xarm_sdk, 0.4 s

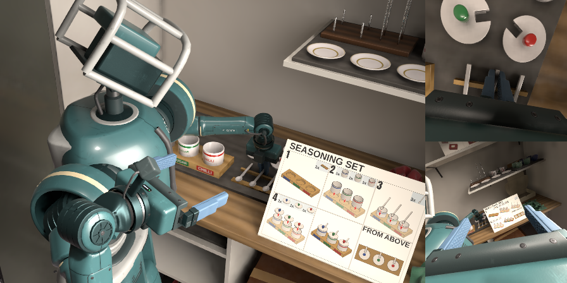R 278 -225 569, 45 88 -15, 88 -47 -11, 110. L 282 585 27, 6 20 -98, 97 -23 1, 8. Base. Camera 476 -875 1089, -21 81 -55, 96 28 4
right.set_servo_cartesian([277.7, -225.0, 569.4, -144.6, -79.3, 27.0])
right.set_gripper_position(850)
left.set_servo_cartesian([282.2, 584.8, 26.7, 179.3, -12.1, 76.6])
left.set_gripper_position(61)
base.move(0.0, 0.0, 0.0)

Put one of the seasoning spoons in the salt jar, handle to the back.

left.set_servo_cartesian([281.5, 585.5, 30.7, 179.3, -12.1, 76.6])
left.set_gripper_position(0)
base.move(0.2, 0.0, 0.0)
